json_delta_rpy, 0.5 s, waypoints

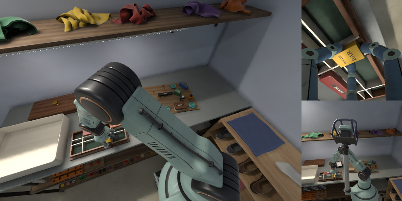R 337 379 57, 2 2 -100, -49 87 1, 41, tips 0 -29 147, 23 14 146, -25 14 147. Base. Head -19 53. Camera 39 186 765, 57 -19 -80, -32 -95 0

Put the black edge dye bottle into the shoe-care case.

{"arm": {"position": {"x": 1.0, "y": -3.4, "z": 20.2}, "grip": 0.37, "thumb": {"thumb_x": 0.0, "thumb_y": -4.9, "thumb_z": 0.0}, "index": {"index_x": 6.3, "index_y": 2.8, "index_z": 0.0}, "middle": {"middle_x": -4.7, "middle_y": 2.4, "middle_z": -0.1}}}
